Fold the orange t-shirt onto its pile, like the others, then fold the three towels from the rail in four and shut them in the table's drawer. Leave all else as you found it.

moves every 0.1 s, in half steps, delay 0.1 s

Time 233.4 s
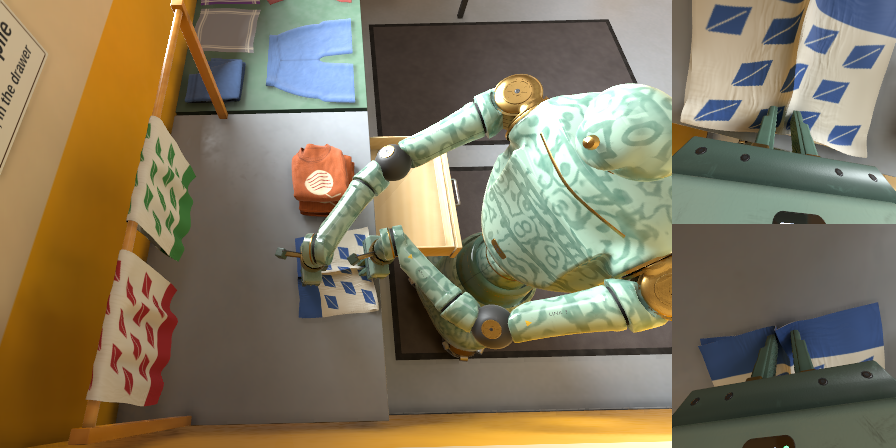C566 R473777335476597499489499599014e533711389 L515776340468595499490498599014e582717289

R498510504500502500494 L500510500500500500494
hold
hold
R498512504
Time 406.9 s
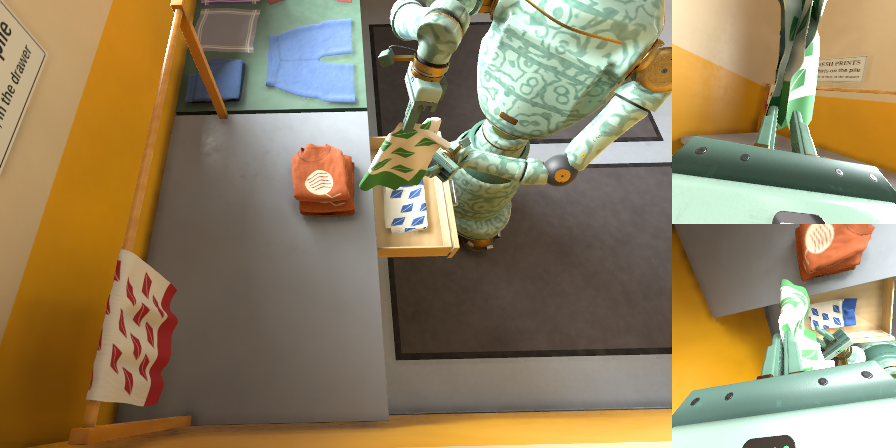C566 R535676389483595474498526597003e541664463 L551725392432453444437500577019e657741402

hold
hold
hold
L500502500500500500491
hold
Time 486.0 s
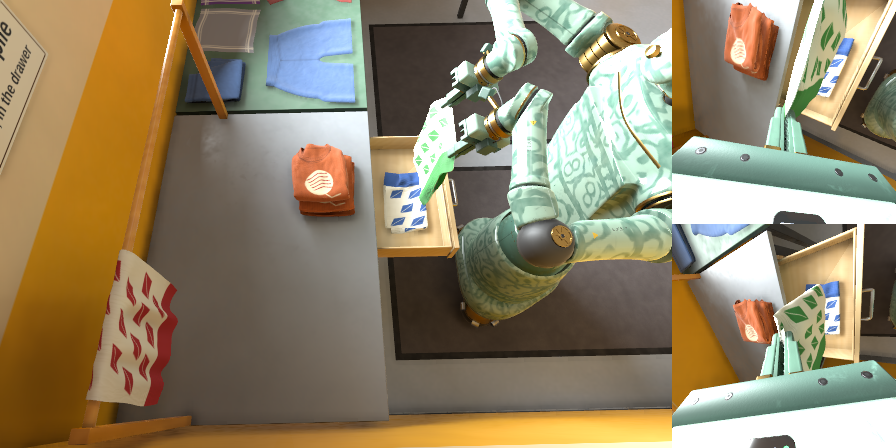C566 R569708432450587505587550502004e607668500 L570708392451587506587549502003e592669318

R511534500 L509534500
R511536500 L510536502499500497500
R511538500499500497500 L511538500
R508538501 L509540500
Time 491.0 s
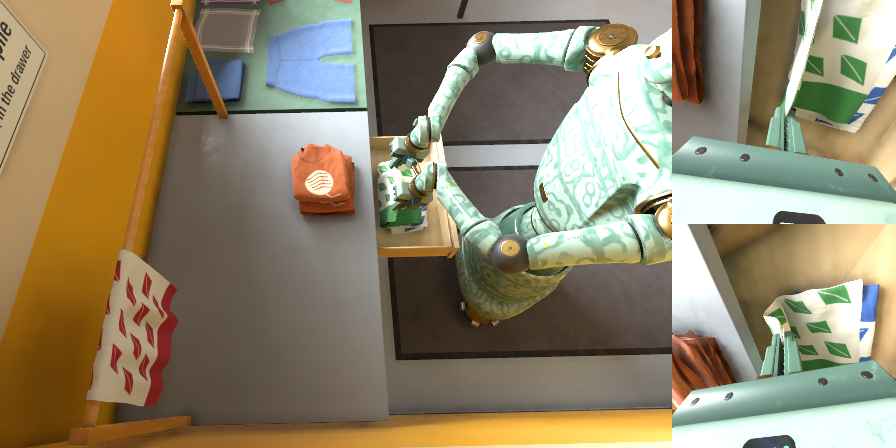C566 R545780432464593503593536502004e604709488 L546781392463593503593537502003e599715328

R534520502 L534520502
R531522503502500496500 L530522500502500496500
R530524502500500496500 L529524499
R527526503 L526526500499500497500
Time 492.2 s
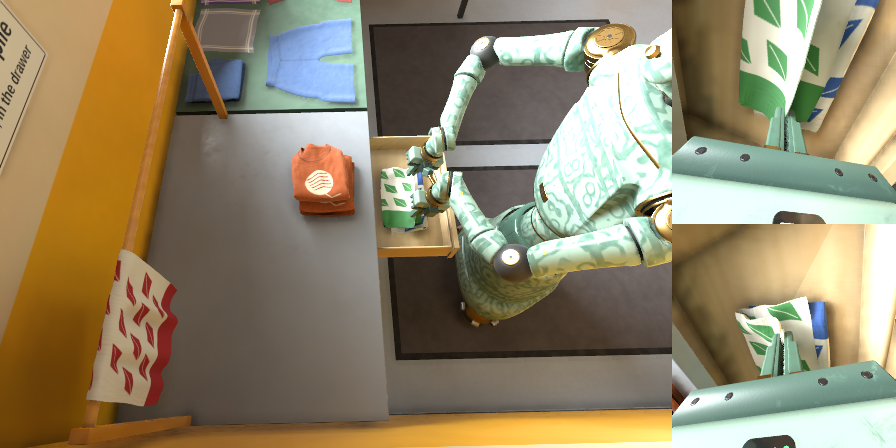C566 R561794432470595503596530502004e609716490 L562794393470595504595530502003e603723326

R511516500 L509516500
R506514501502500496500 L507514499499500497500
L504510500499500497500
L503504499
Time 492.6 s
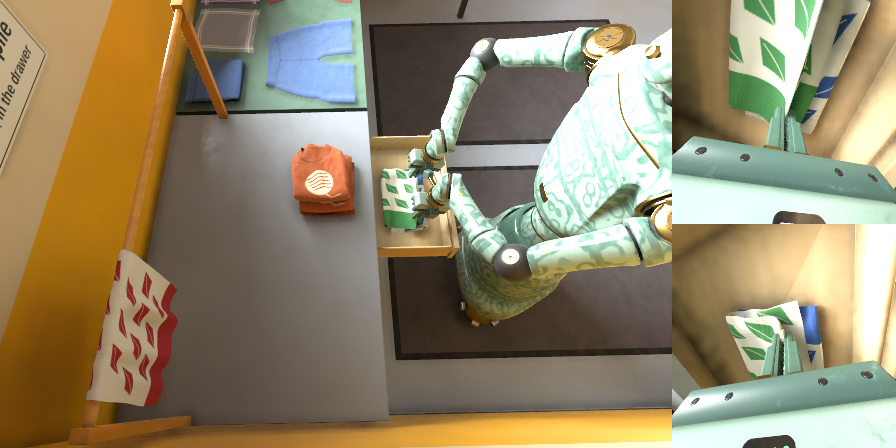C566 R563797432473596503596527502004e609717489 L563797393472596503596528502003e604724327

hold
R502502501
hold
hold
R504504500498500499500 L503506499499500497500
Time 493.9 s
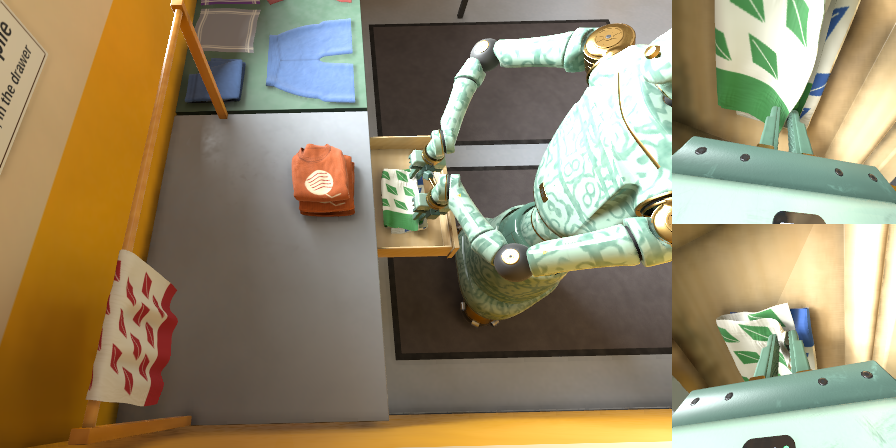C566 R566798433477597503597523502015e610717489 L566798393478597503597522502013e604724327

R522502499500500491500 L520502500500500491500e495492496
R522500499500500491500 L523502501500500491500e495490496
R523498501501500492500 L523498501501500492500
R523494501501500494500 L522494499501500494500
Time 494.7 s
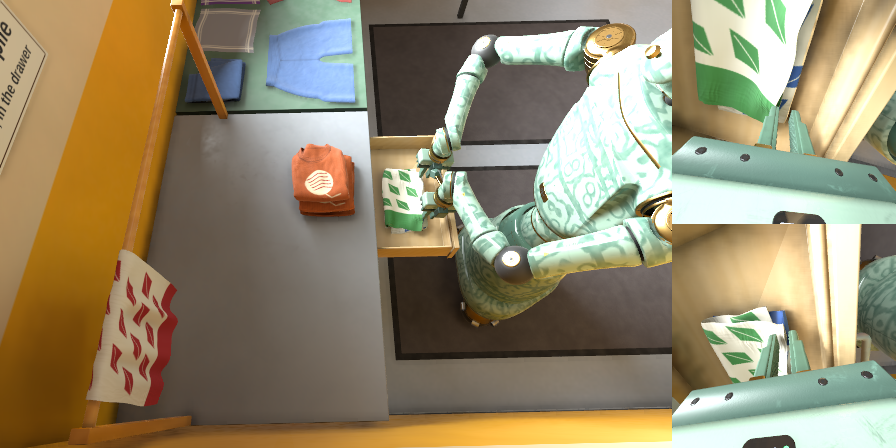C566 R574794433484599503599516502015e611715493 L574794393484599503599516502016e603722324

R505458502499500517500 L503456499501500518500
R510462507499500517500 L499454497499500517500
R515466511499500517497 L499456493498500514500
R517468512499500517497e514482528 L500456491500500515500
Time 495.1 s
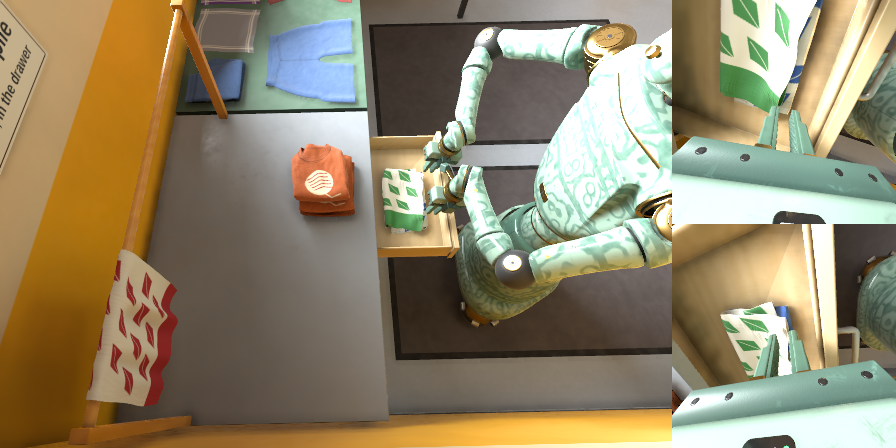C566 R576785434471596502596529502015e614712498 L575785392472596503596528502016e601719320

R518470510499500517500 L500454491500500515503
R518470510499500517500 L498454490498500514500
R515472511498500514500 L499460493499500513500
R508486508 L499480497
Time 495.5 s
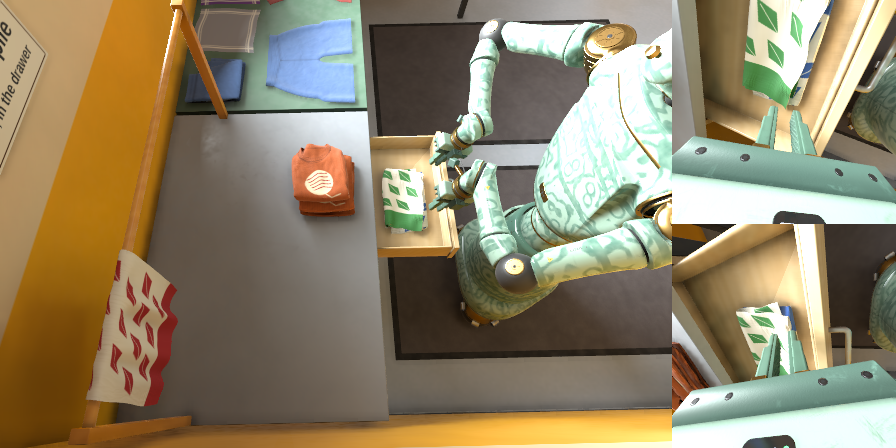C566 R580778436459591501591541501012e618710504 L574774390461592503592539502019e600715317

R504498502
hold
L501502498499500502500
L503502499
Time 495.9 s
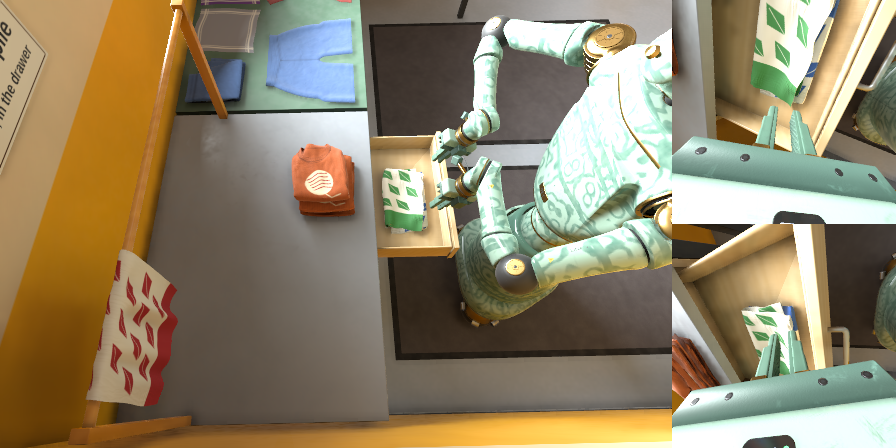C566 R580777436458591501591542501012e618709504 L574773390460592503592540502019e600715317

R500502500 L502502501500500500500
hold
L500502500
hold
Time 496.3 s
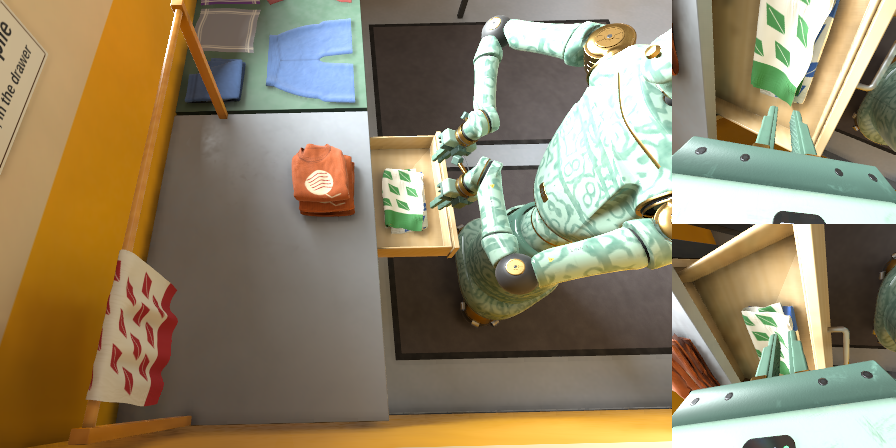C566 R580777436458591501591542501012e618709504 L574773390459591503591541502019e600715317

R505502502501500503503 L501498498
R518502510499500506500 L500488496499500502500
R531502518498498510493 L499476493498498504500
R540504524498498514500 L499470493496498505500
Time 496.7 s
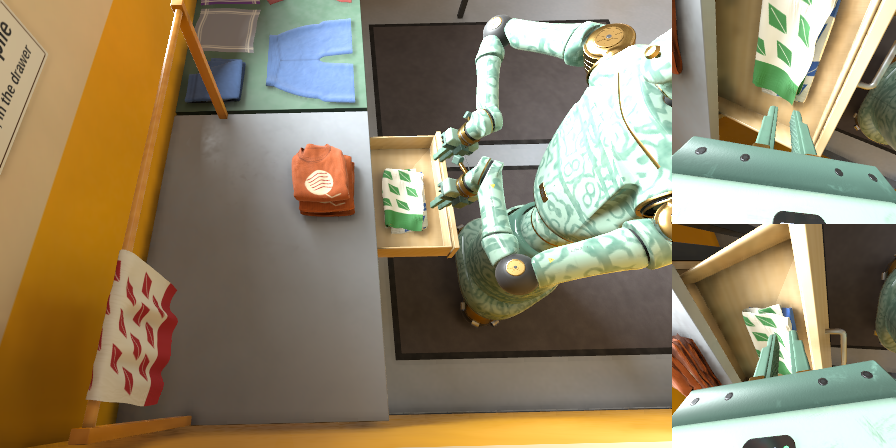C566 R584777438454589500589546502006e621710507 L574770389458591502591542502019e599713316

R542504523499500517500 L498466490496498505503
R542504518500500520500 L496464489498498505500
R542508514499500522500 L495462487495498507500
R541512511500500524500 L493460486495498507500
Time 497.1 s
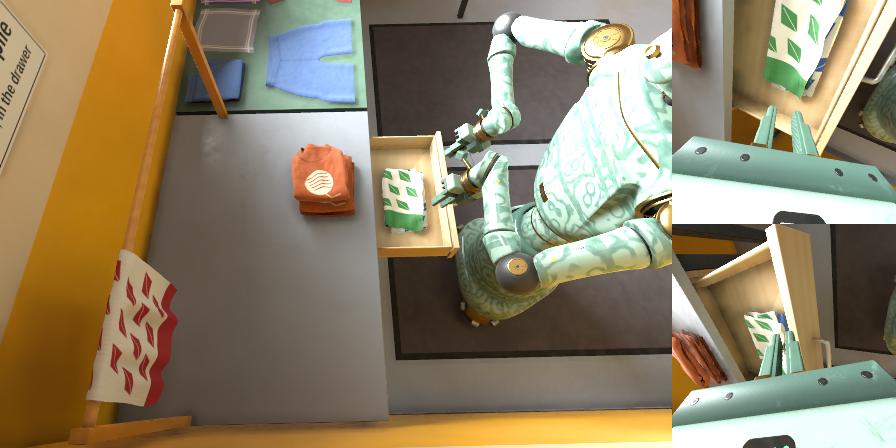C566 R593777442442581499581558502006e630713512 L573761387454589499589546502022e597708316

R539516511500500526493 L492458488495498507500
R534520508500500526500 L491458485495496507500
R525524507500500526500 L491456485495496507503
R514528502499498522500e511520494 L490454483495498507500
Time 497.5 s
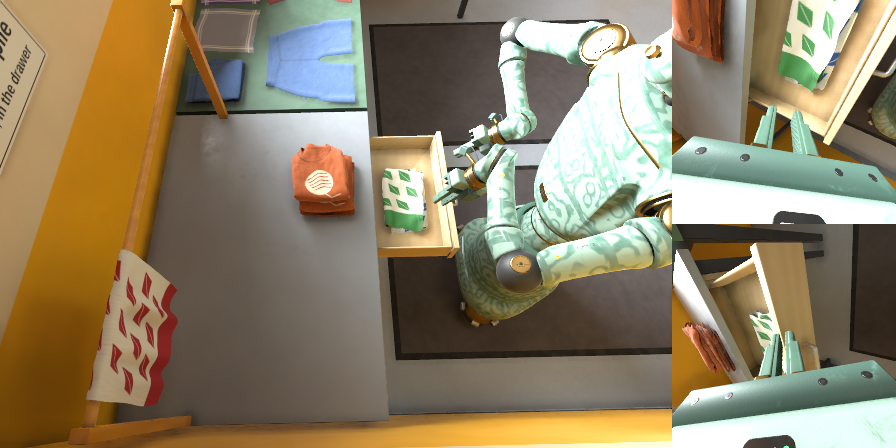C566 R600781444428569499569572501006e638719512 L571752384450586495587550502025e595701315

R504536500500498515500 L488454482495498507500
R497546501500500509500 L485454478495498507500
R497552501499500506500 L484452478493498506500
R494550499500500504500 L482452477493500506500
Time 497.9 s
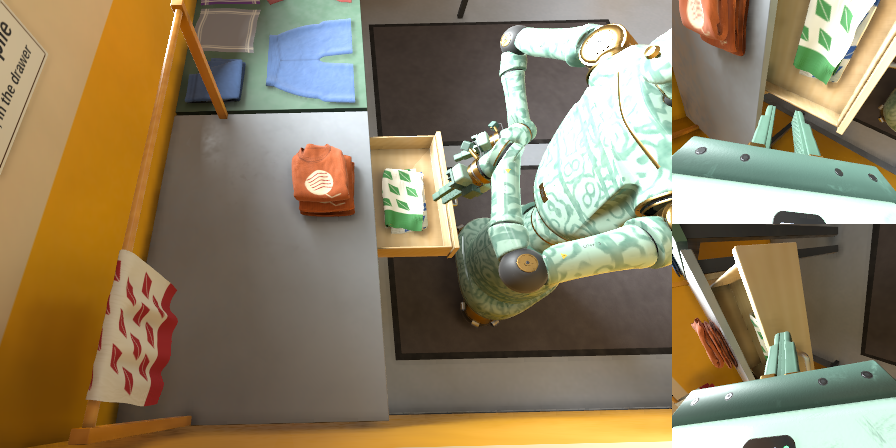C566 R600790444422562498562578502000e638723509 L568741379446584491584554501025e593693313

R489540500 L478452475493500506503
R483522499499500502500 L474450474493500506500
R478508499 L473450473492500508500
R474502500e484490497 L469452471492500508500
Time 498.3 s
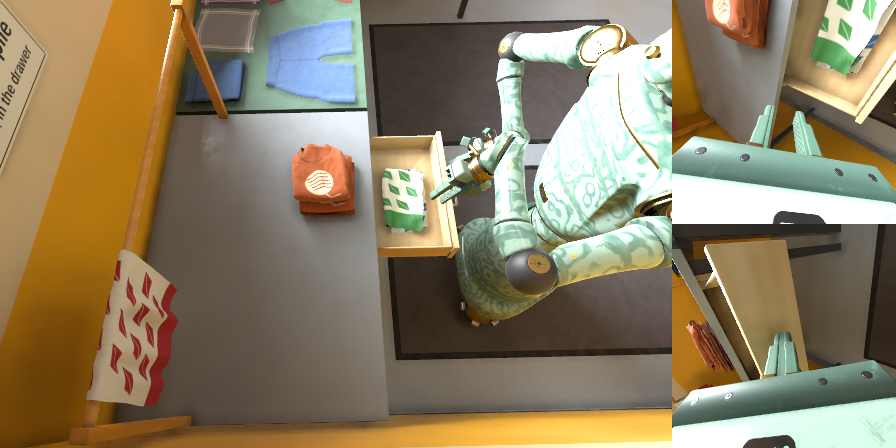C566 R596795444421561498561579501000e637726507 L562729373441580486581559497028e593685309

R470502500e479488497 L467452470493500506503
R468502499 L463450469493500506500
R466502498 L462450468492498508500
R457500499 L461450470492500508500
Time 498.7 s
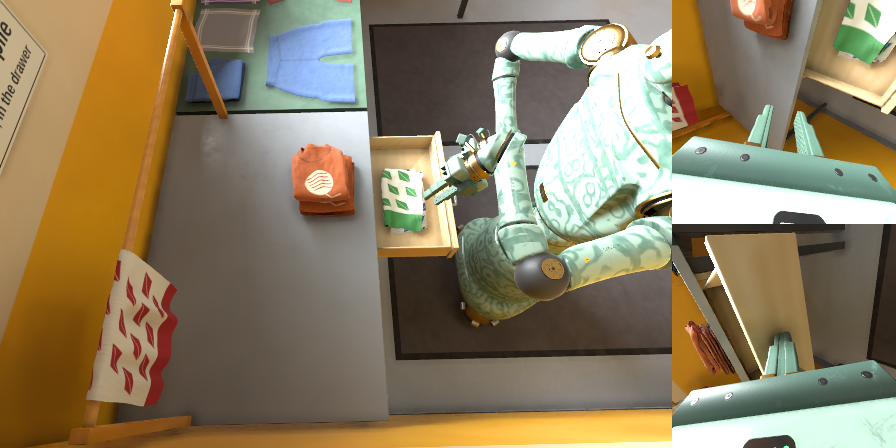C566 R591795444421561498561579502000e633724506 L555719367438577482578562494031e594679305

R450500500 L456452470492500508500
R446500498 L457454468492500508500
R446500498 L458452471492500508503
R446500498e474488491 L457452473492500508500e504488491
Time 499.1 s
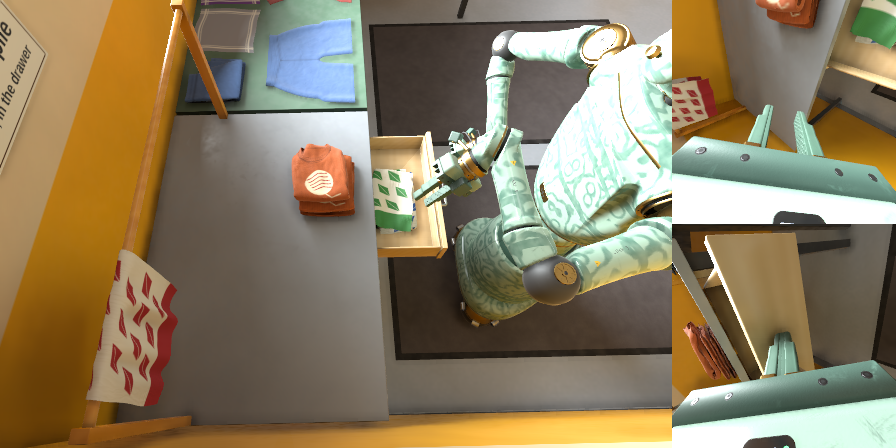C566 R581795444421562498562579502000e630723505 L546708361434572478575566490033e596675302

R442500498 L457452473492500508500
R440500498 L459452473495500507500
R440500498 L460452476495500507500
R442500498 L461454479497502507500
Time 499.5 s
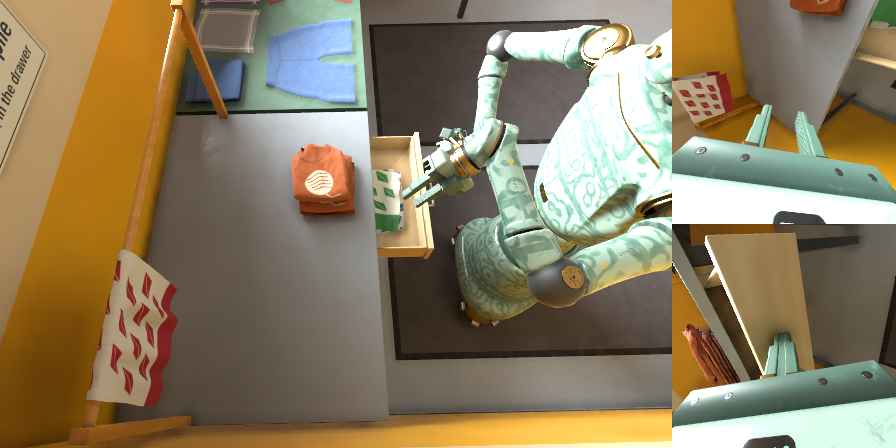C566 R570796444421562498562579502000e624721502 L537697355431568475572569487034e596672301

R439500500 L461456479499504506503
R439500500e471486485 L461456479500504504500
R439500500499502502500 L462456481502502505500
R440500498 L462458483501502507500
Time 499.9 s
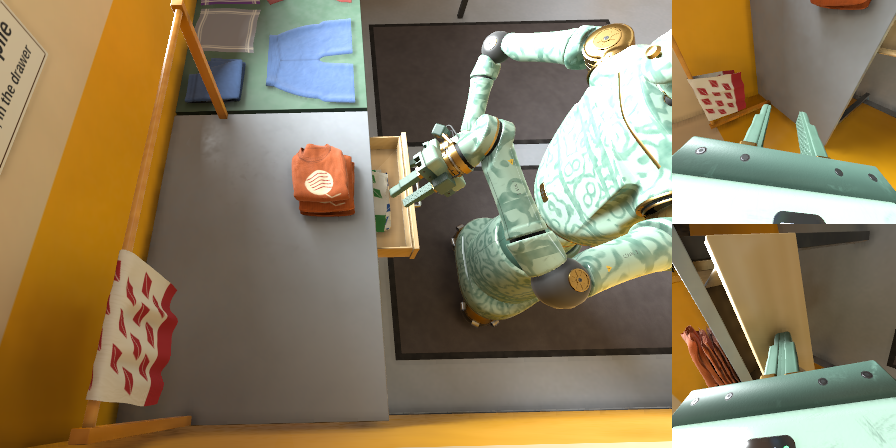C566 R558796443421562498562579502000e619719499 L529687351428565477569571486037e597671300

R442500498 L464460482
R444500499 L464460482500504504500
R444500499 L465462485500504504500
R445500500 L465466485500502504500
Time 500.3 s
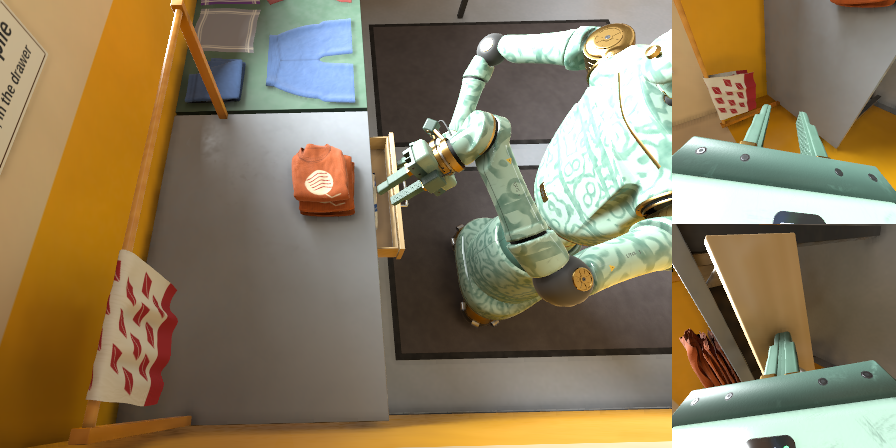C566 R547796443421562498562579502000e615718495 L521677347425563479566573485037e597669301

R448500499e476488481 L466466487500502504500
R450500500 L468468488500502504500
R452498501 L470470489500502504503
R454498500 L472472490500502504500
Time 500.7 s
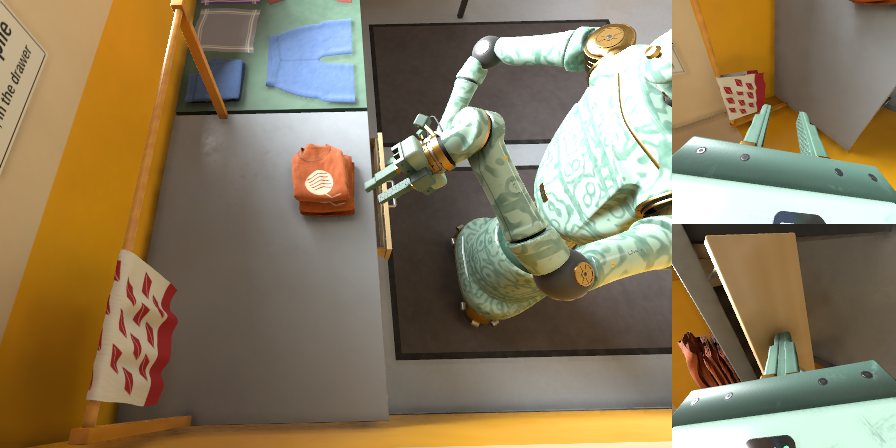C566 R538796443421562498562579502000e611717491 L514670345423561480564575484038e596667303

R456498500 L474472491500502504500
R461498500 L474474491500502504500
R465498500 L475476491500502504500
R467498501 L479480493
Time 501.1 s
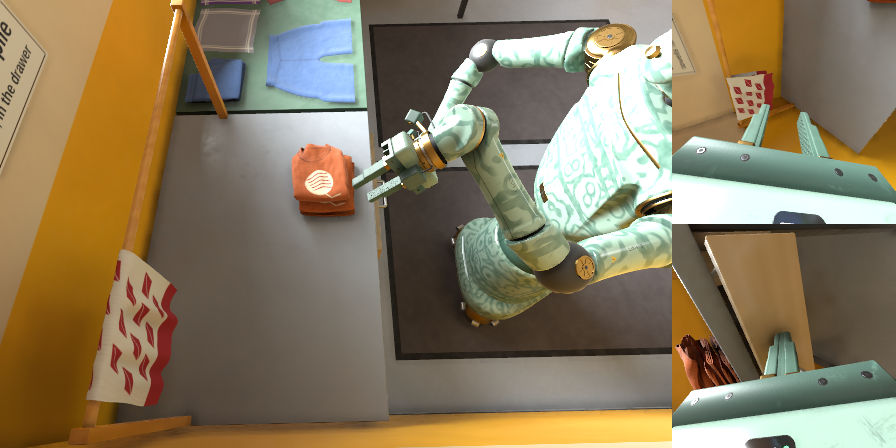C566 R530796443422562498562578502000e608716487 L508663343421559481561577483040e596664306

R471498501 L483484495501502503500
R480498500 L491492496
hold
hold
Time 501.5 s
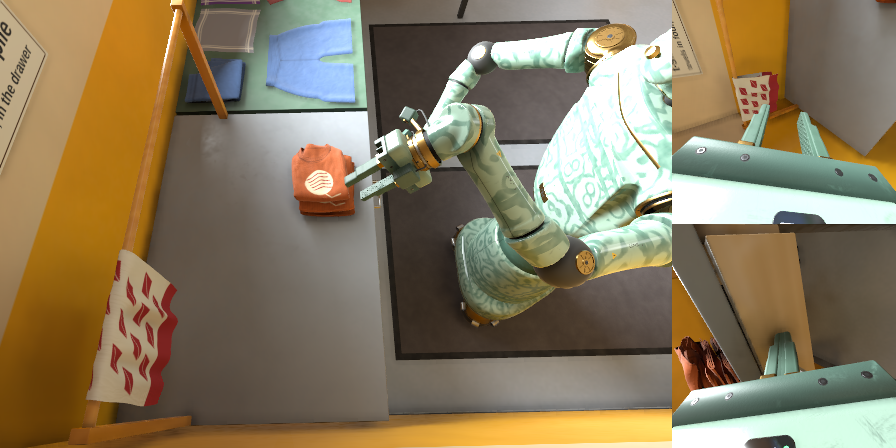C566 R527796443422562498562578502000e607716485 L506661342421558482561578483040e595663307

R508486501
R524470500499502502510
R536466498499502502507e508476532
R533460495499500502503
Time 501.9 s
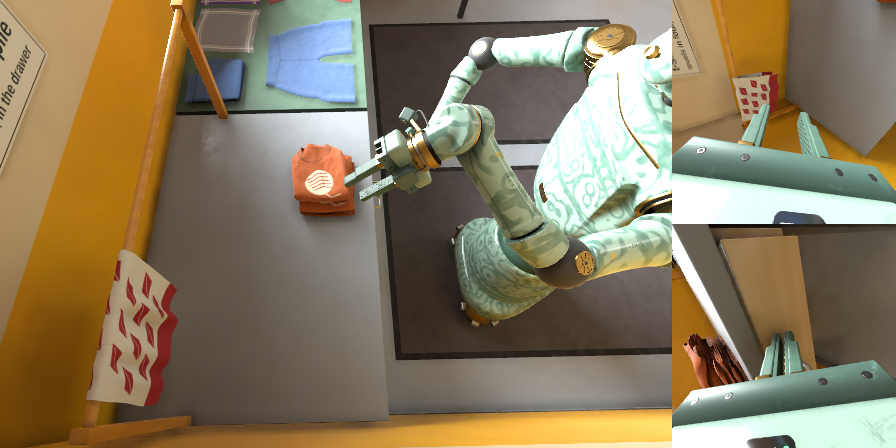C566 R531790442421561499561579501004e608714490 L506662342421558482561578483040e596663307

R523454493500500500500
R515450491501500498504
R510440487
R509434484501500498503
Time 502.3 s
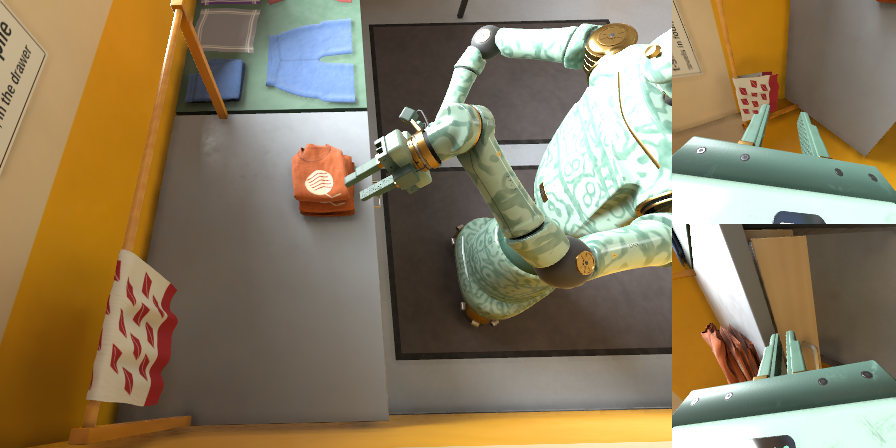C566 R535779440421562499562579501009e609708495 L506662342421558482561578483040e596663307

R509428480
R509424475501500498503e488456508
R506420472499500497500e485452504
R503416473499500497503e487454501
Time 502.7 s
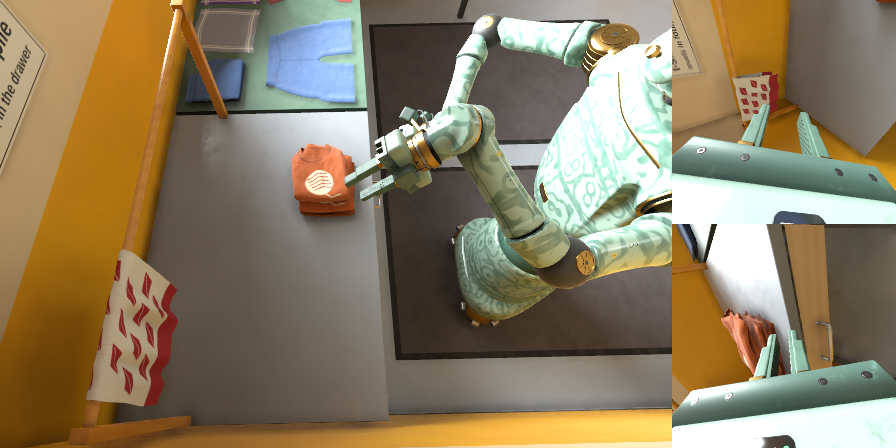C566 R537762435422563499563578501015e607700497 L506662342421558482561578483040e596663307

R502414470496500498500e487456499
R499416467494500499500
R497416462492500499500
R496414459491500500505
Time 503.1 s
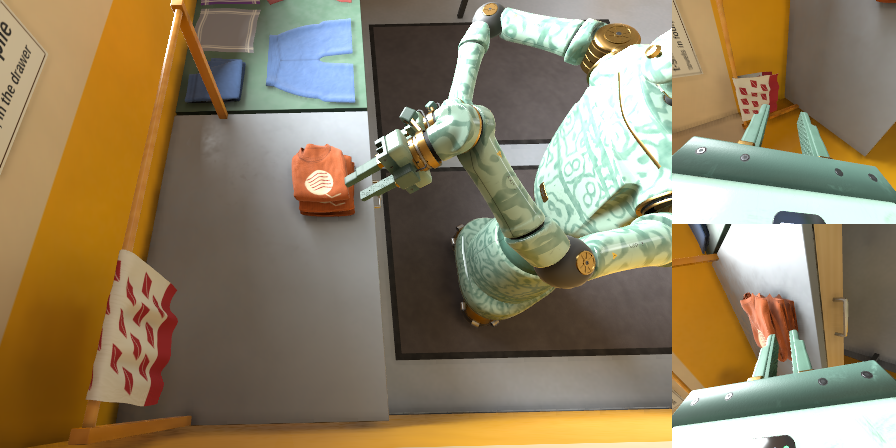C566 R537743428423564496564577498018e604691496 L506662342421558482561578483040e596663307

R494414458491500500500
R492414457491500500503e481450479
R490412454491500500500
R490412454491500500503
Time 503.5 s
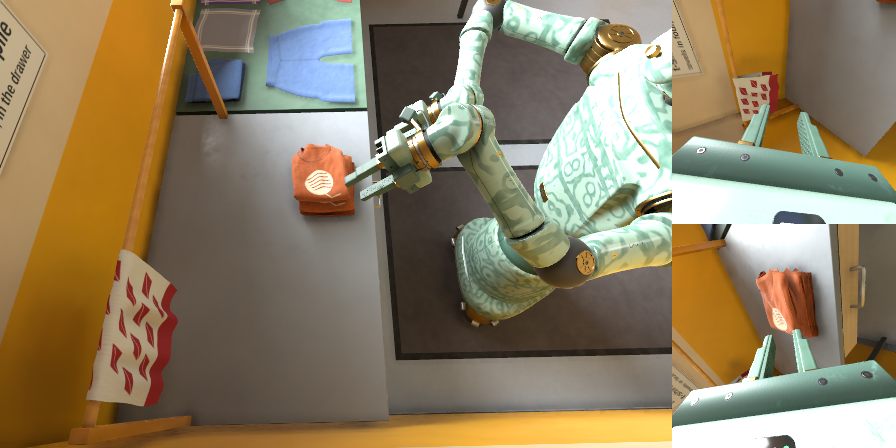C566 R535724419423563492563577493026e600682491 L506662342421558482561578483040e596663307

R490414454491500500500
R489416456491500500500
R488418458493500501500
R487420459496502500504
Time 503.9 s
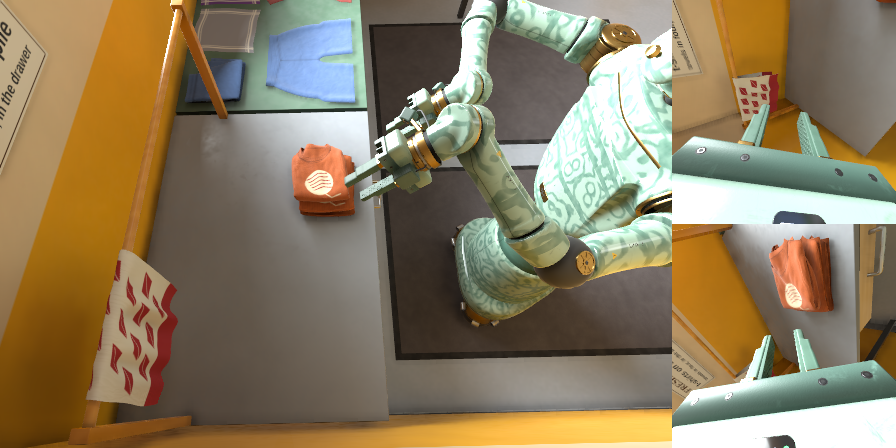C566 R532705409423562488563577488029e597673484 L506662342421558482561578483040e596663307

R487420459497504501500
R486422461501506503500
R483428464504506502500
R482430466502506501504e496446448
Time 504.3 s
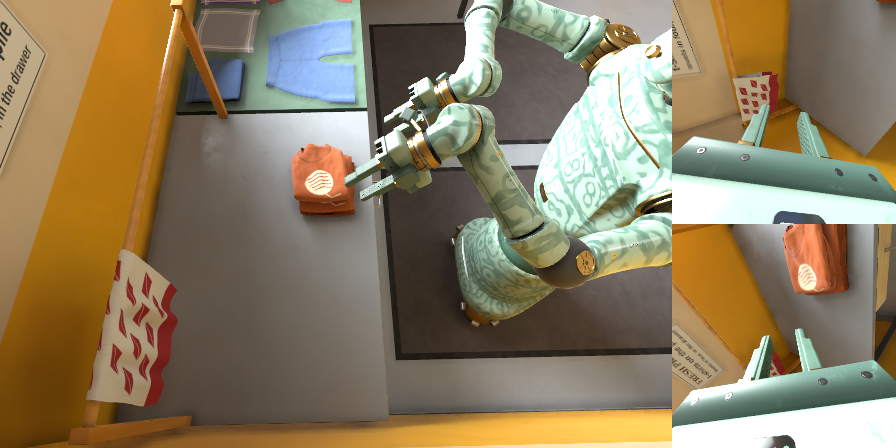C566 R528688401422562492562577486033e594664474 L506662342421558482561578483040e596663307

R481434468501506503500
R482436470501504503500
R482440470502504501500
R482446472502504501500
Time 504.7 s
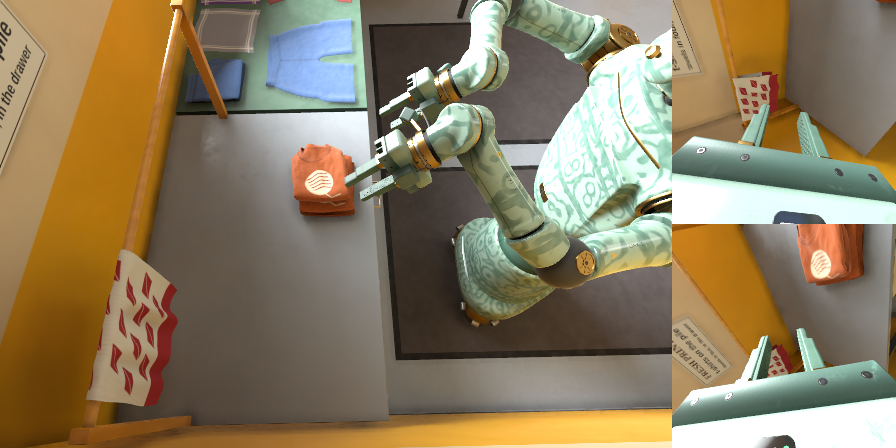C566 R524674395421561495561577484037e594655463 L506662342421558482561578483040e596663307

R483450475501504503500
R484454478501504503503
R486458481501504503500
R488464482502504501500
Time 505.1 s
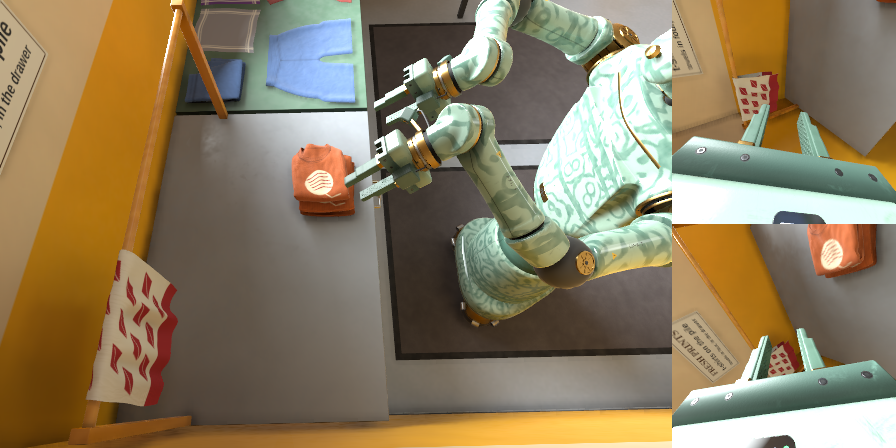C566 R520663389421561498560578483040e594650453 L506662342421558482561578483040e596663307

R493478490
R499494497
R502502501
hold
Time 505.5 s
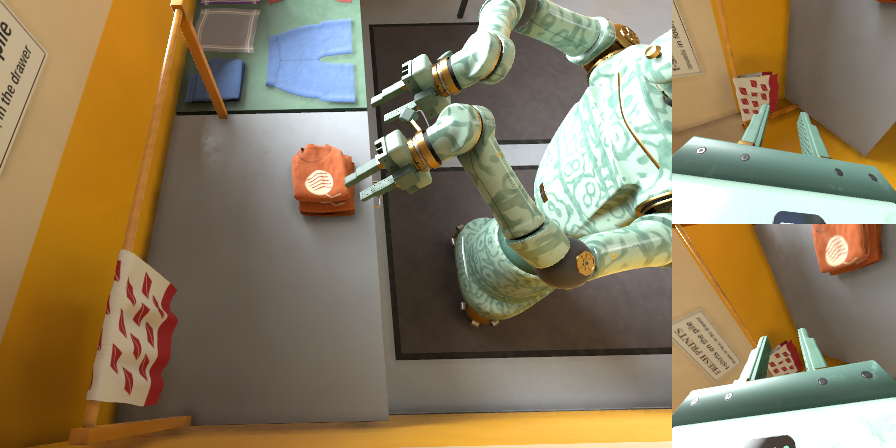C566 R519660388421561500560578483040e595649449 L506662342421558482561578483040e596663307

hold
hold
hold
B501500500
B502500501
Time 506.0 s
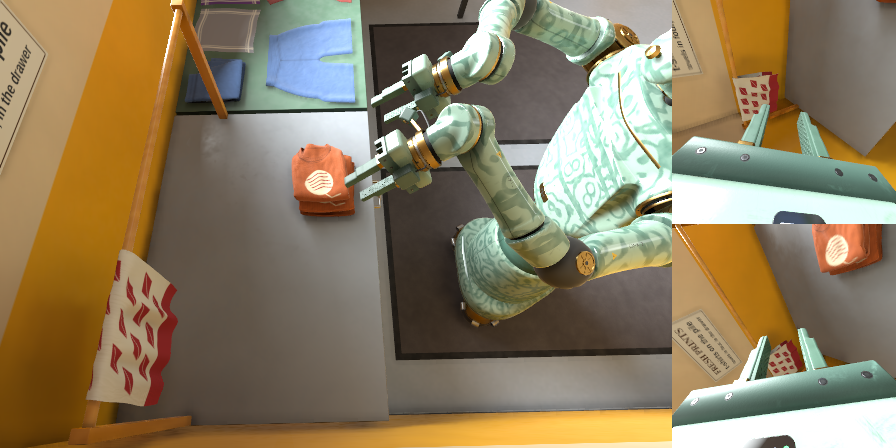C566 R519661388421561500560578483040e595649449 L506662342421558482561578483040e595663307

B503500501
L500502500 B504500502
B505500502
B507501502
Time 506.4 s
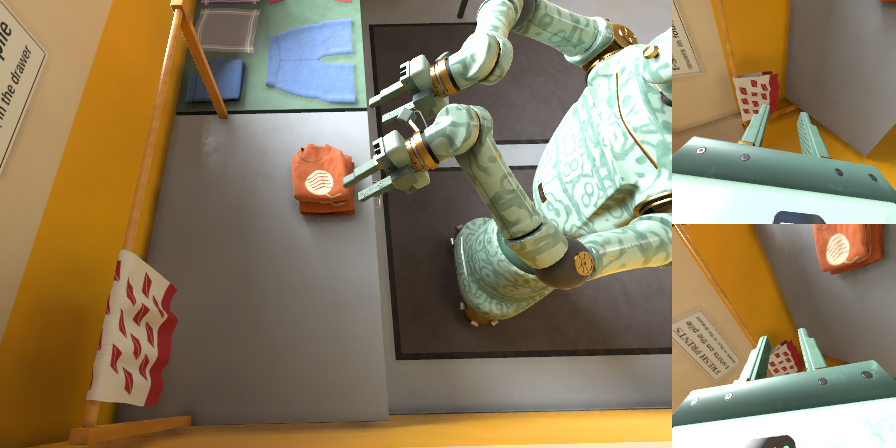C566 R517661387421561499560578483040e593649449 L505662341421558482561578483040e594663307

B508501502
B508500503
B509500504
B510501504
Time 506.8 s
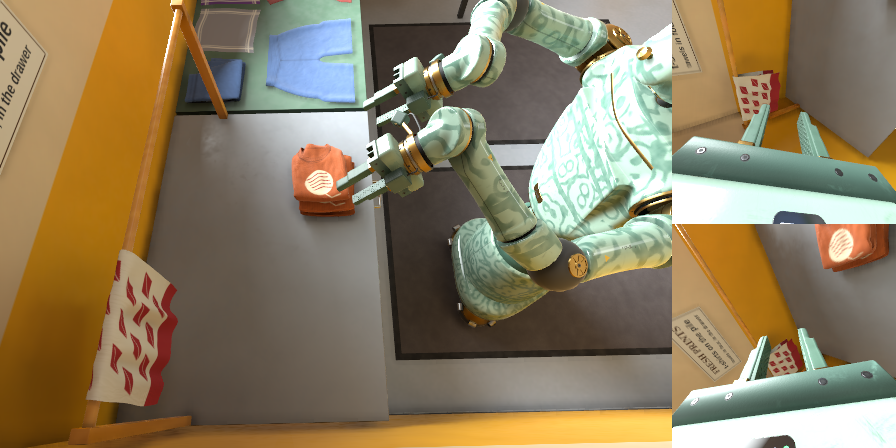C566 R514661386421561499560578484040e589649448 L501662339421558481561578484040e591663306

B511501504
B512501504
B513500505
B514500505
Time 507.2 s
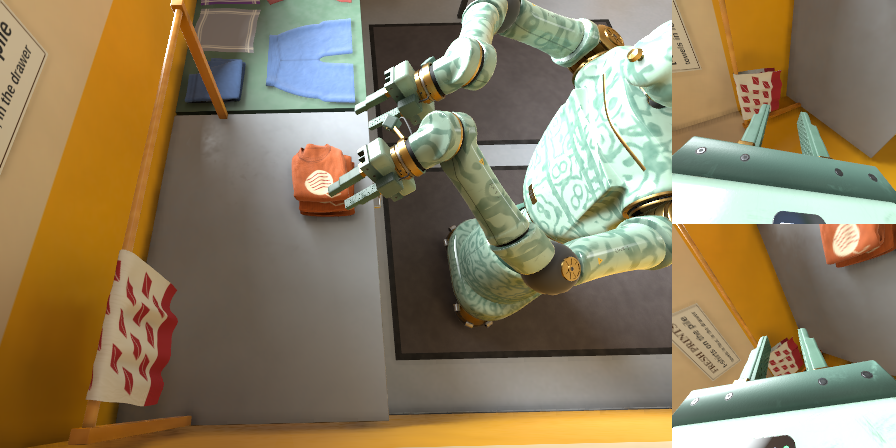C566 R509661383421561498560578484040e583649446 L497662337421558480561578485040e587663304

B515501506
B516501506
B517501506
B517501506
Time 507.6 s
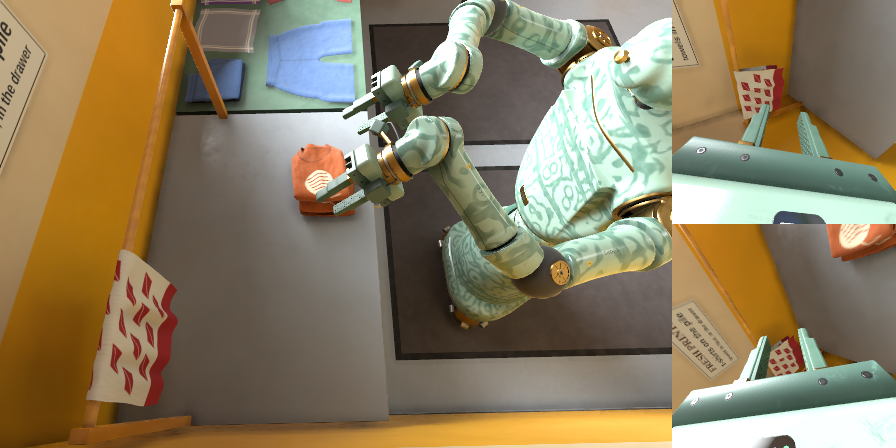C566 R503661379421561496561578486040e575649444 L492662333421558479561578486040e582663302

B518501506
B518501507
B519501507
B520501507
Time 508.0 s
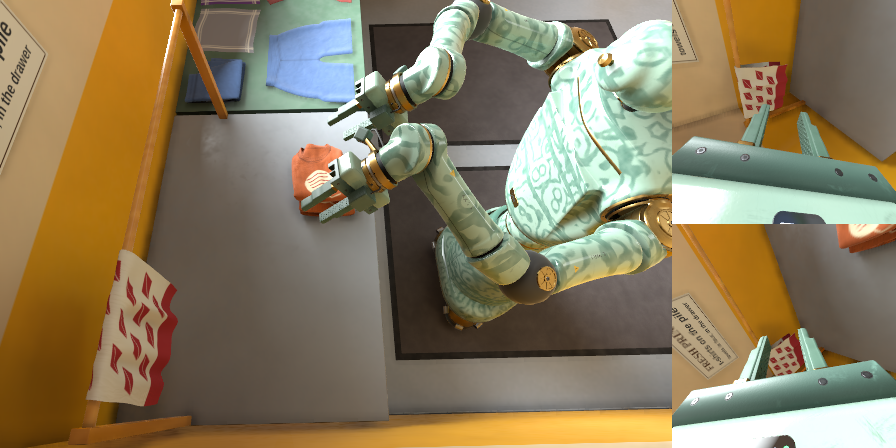C566 R495661375421561495561578487040e566649441 L485662329422558477562578487040e576663299

B521501507
B521501508
B521501508
B522502508
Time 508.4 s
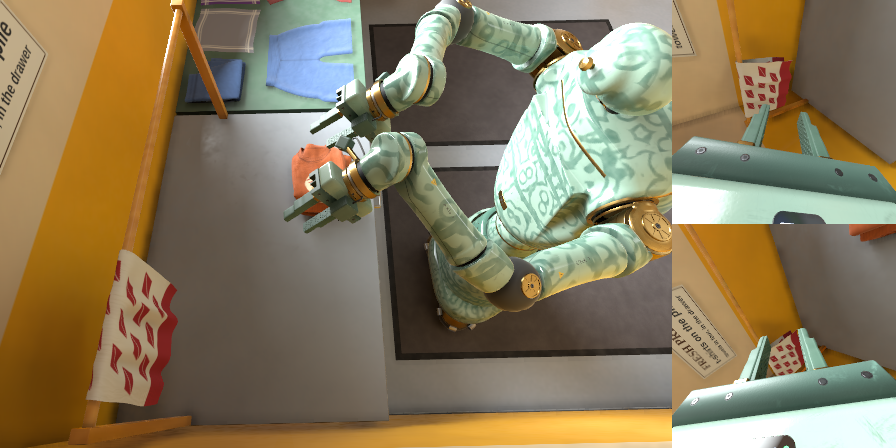C566 R486661371421561493561578488040e556649438 L477662323422558475562578488040e569663296

B523502508
B523501508
B523501509
B523501509
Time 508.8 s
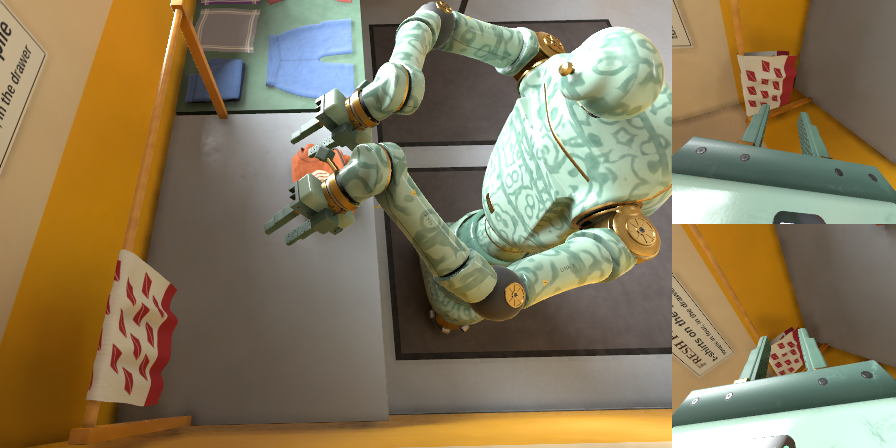C566 R477661365421561491562578490040e545649433 L469662317423558474562578490040e561663292

B523501508
B523501508
B524502509
B524502509
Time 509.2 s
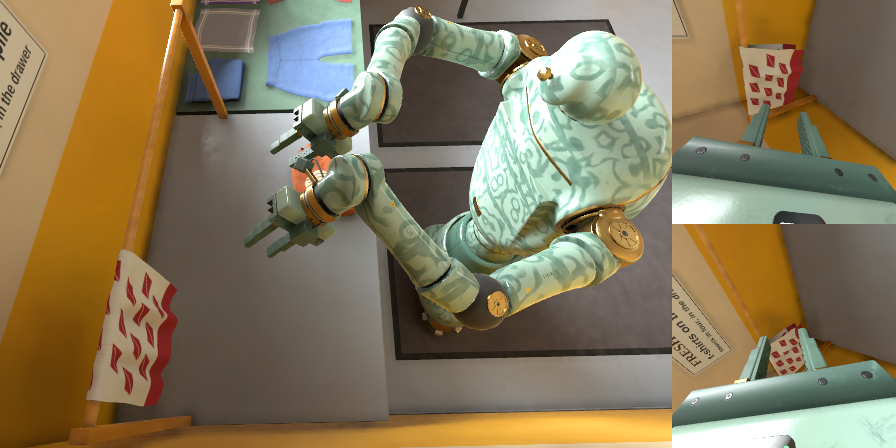C566 R468661359421561489562578491040e533649429 L461662311424558472562578492040e554663288

B524501509
B524501509
B524501509
B523501508
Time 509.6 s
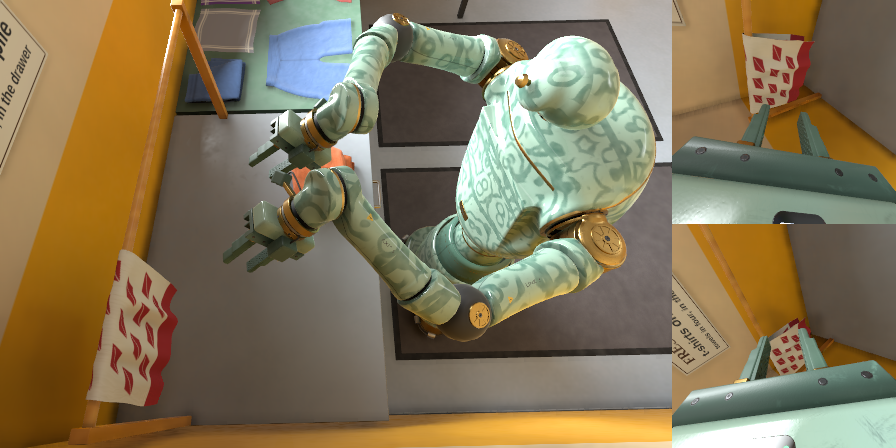C566 R457661351422561486562578493040e522649424 L452662304425558469563578493040e546663284

B523502508
B523502509
B523501509
B523501508
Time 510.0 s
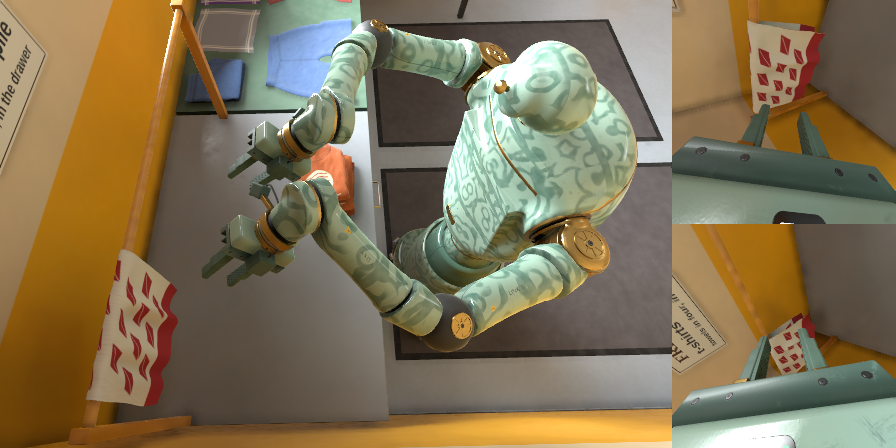C566 R449661345422561485562578495040e511649419 L445662297425558467563578495040e539663279

B523501508
B522501508
B521501508
B521502508
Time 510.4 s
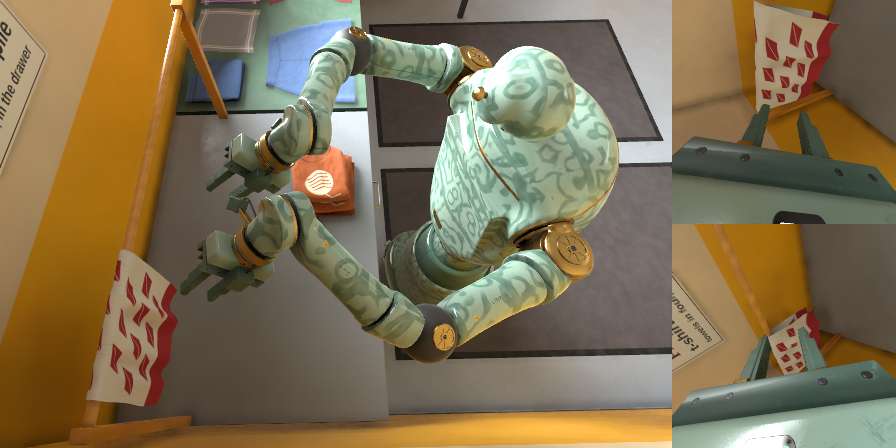C566 R441661339423561483562578496040e501649414 L438662291426558466563578496040e532663275

B521501507
B520501507
B519501507
B519501507
